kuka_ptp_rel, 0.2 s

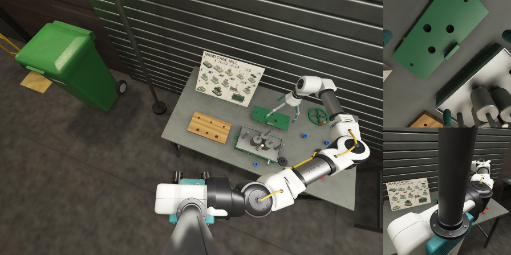R joints 97 70 -111 67 -82 78 4, 526 -549 171, -3 0 -100, -99 14 3, 175, tips 0 -96 199, 84 48 199, -84 48 199. Torso joints 467. Base. Camera 34 -11 1146, 36 2 -93, 3 -100 -1

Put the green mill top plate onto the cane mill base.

PTP_REL {A1 -4.70, A2 -1.97, A3 -0.08, A4 -2.97, A5 1.68, A6 -4.18, A7 4.13}
